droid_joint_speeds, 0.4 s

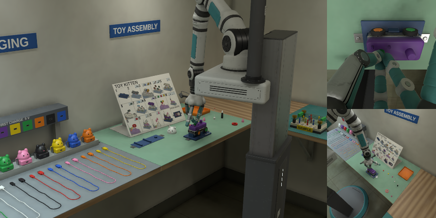R joints 40 52 120 -1 7 118, 362 -254 95, 0 0 -100, -93 -38 0, 0, tips 0 -7 147, 113 -37 129, 6 5 151, -6 5 150, -112 -36 130. Torso joints 871. Base. Camera -467 1634 811, 45 -84 -30, -88 -48 0

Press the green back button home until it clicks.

[-0.02, 0.09, -0.06, -0.01, -0.03, 0.03, 1.00, 0.000, 0.002, 0.000, -0.018, 0.006, 0.016, -0.001, -0.001, 0.005, 0.000, -0.001, 0.001, 0.018, 0.004, 0.017, -0.001, -0.001, -0.001, -0.001]
